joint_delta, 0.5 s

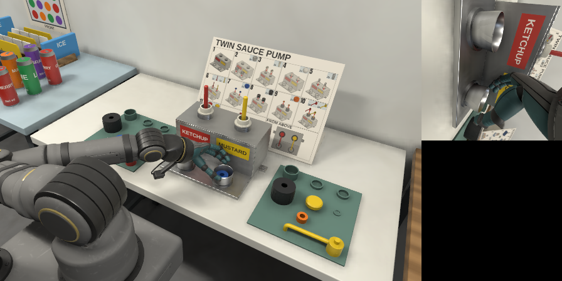R joints -100 102 -73 140 -55 -27 97, 434 -49 48, 17 -79 -59, 98 21 0, 62, tips 13 2 104, 20 76 105, 6 76 105. Torso joints 535. Base. Camera -136 -322 616, 70 38 -60, 49 -87 2

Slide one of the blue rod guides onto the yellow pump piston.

R499516537484535518504501t500500500i500500500m500500500 T499 B500500500
